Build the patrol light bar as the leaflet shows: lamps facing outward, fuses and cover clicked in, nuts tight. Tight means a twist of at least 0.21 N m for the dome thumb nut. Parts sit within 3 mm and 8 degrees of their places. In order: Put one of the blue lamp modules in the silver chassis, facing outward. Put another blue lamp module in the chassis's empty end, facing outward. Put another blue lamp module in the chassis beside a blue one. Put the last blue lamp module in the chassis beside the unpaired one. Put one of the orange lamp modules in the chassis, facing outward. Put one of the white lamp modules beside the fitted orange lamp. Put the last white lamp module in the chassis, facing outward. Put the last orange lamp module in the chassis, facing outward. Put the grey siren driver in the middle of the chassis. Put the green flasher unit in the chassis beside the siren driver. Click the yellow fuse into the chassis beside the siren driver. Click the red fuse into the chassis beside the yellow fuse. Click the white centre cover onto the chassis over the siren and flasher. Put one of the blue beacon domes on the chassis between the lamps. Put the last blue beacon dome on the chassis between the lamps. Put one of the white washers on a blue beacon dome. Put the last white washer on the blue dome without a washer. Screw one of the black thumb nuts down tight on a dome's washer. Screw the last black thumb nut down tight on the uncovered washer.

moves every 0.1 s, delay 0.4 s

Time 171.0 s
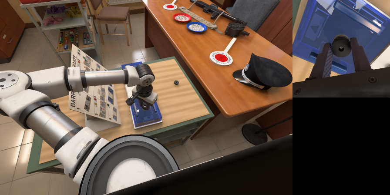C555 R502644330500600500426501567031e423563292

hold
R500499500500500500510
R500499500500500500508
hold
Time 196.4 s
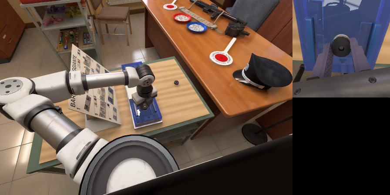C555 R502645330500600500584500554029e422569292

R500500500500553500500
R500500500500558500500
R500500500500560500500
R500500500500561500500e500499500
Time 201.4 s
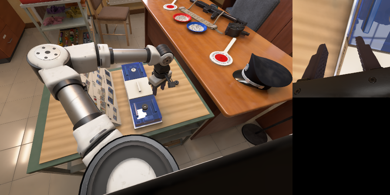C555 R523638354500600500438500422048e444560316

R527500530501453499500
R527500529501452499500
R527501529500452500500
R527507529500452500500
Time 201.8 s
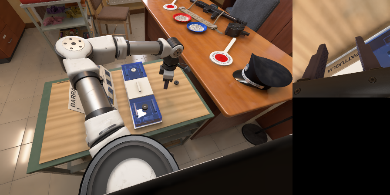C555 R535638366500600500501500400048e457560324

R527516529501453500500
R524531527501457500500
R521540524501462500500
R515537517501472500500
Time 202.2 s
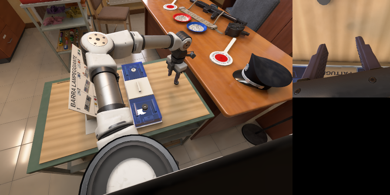C555 R546639379500600499565499424048e471562331

R509526510501483500500
R504513505501492500500
hold
hold
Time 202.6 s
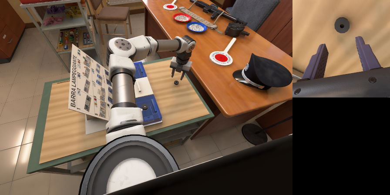C555 R555653388500600499595499468048e485570335

hold
R500507500
R500514500
R500518500
R500518500
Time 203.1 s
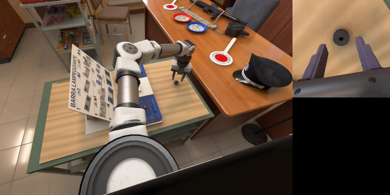C555 R556656389500600500597500475048e487572336

R500514500
R500509500500501499460
R500505500500501499460
R500504500500500500460
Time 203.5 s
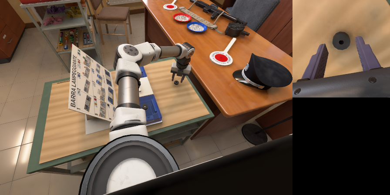C555 R556661390500600500597500475048e488576336

R501502500500500500460
R500500500500500500469
R500500500
hold
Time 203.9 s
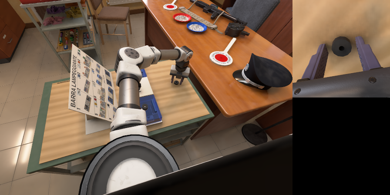C555 R556665390501600500597499474038e488578336

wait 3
R500493500
R500482500500499500500
R497466501500497500500
R492455501500493500500
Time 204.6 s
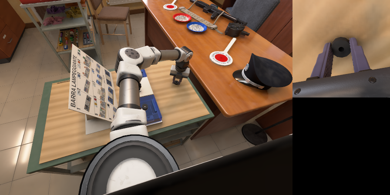C555 R556665390501600500597499474029e488578336

R482448504500484500500
R472448505500473500500
R461456508499463500500
R454468509499456500500
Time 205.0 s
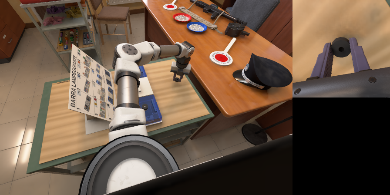C555 R554653390501600500598499479029e485571336

R450483510499453500500
R449494510500453500500
R450499510500452500500
R450501510500452500500
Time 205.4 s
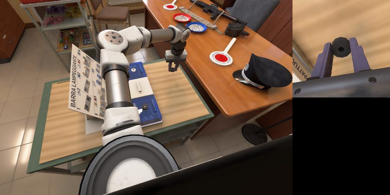C555 R540635393501600500596499528029e474559332

R450500511500452501500
R449500511500453501500
R450500510500453500500
R450500510500453500500
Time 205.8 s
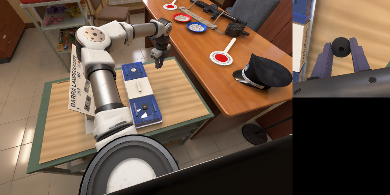C555 R519633397501600500556499583029e463555327

R455500509500456500500
R461500508500462500500
R472500506500473500500
R482500503500483500500
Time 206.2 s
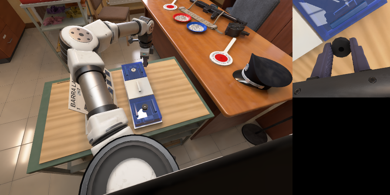C555 R500633400501600500500500600029e458554324

R492500501500492500500
hold
R500500500
hold
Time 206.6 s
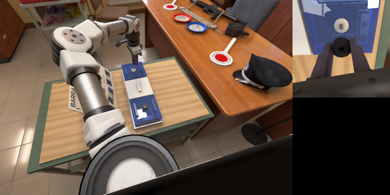C555 R485633403501600500452500588029e454553321

hold
R498504499
R497508498
R496513498
R496516498
R497516498
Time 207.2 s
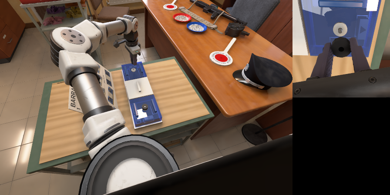C555 R484633404501600500450500587029e453554321

R499513499
R500509500
R500508500
R500508500
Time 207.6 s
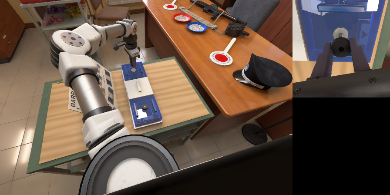C555 R483639403501600500450500587029e452556321

R500507500
R500505500
R500502500500502500500
R500502500500516500500
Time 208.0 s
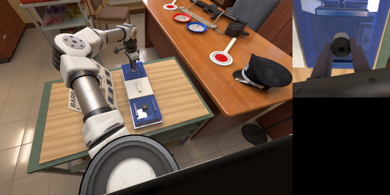C555 R483643402501600500450500587029e452558321

R500502500500532500500
R500502500500546500500
R500502500500554500500
R500502500500558500500
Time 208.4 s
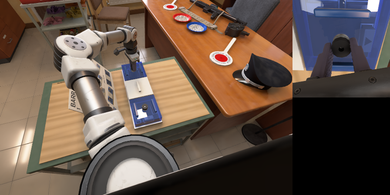C555 R483644403501600500452500588029e452559321

R500502500500558500500
R500502500500558500500
R500501500500558500500
R500501500500559500500
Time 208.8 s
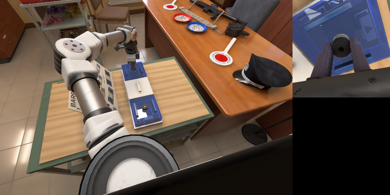C555 R483644403501600500517500599029e450562321

R500501500500559500500
R500501500500558500500
R500501500500558500500
R500501500500558500500
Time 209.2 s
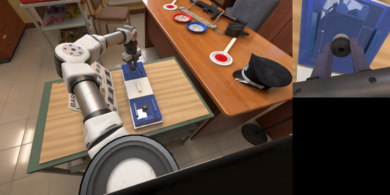C555 R483644403501600500578499563029e449564321

R500501500500558500500
R500501500500558500500
R500501500500558500500
R500501500500558500500
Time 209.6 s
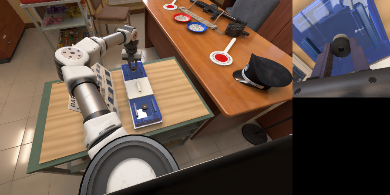C555 R483644403501600500599499484029e449567321

R500501500500558500500
R500501500500557500500
R500500500500557500500
R500500500500558500500
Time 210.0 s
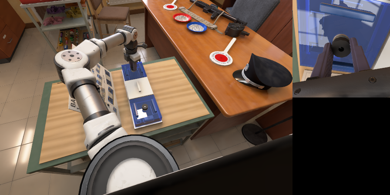C555 R483644403501600500555500416029e448569320

R500500500500558500500
R500500500500558500500
R500500500500558500500
R500500500500558500500
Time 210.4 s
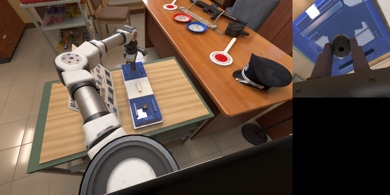C555 R483644402501600500466501406029e447571320

R500500500500556500500
R500500500500548500500
R500500501500537500500
R500500501500521500500
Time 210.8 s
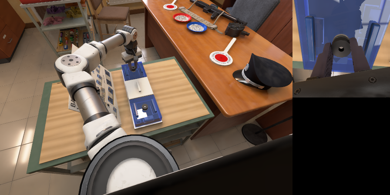C555 R483645402501600500412501452029e447572320

hold
hold
hold
R500500500500500500510
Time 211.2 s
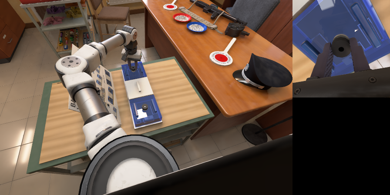C555 R483645402501600500402501519029e447574320

hold
hold
hold
hold
hold
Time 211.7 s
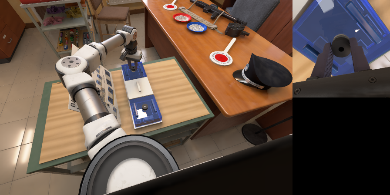C555 R483645402501600500403501526029e447574320

R500500500500491500500
R500500500500476500500
R500500500500461500500
R500500500500450500500
R500500500500444500500
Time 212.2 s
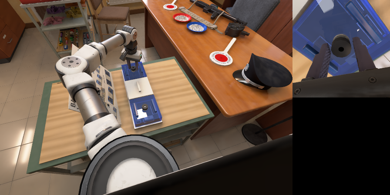C555 R482645402501600500402501522039e447574320

R500500500500442500500
R500500500500442500500
R500500500500443500500
R500500500500443500500
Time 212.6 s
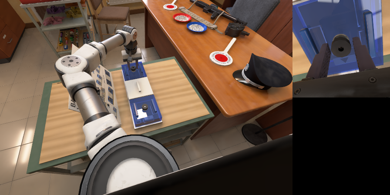C555 R482645402501600500410501457039e447573320

R500500500500442500500
R500500500500442500500
R500500500500442500500e503492502
R500500500500442500500
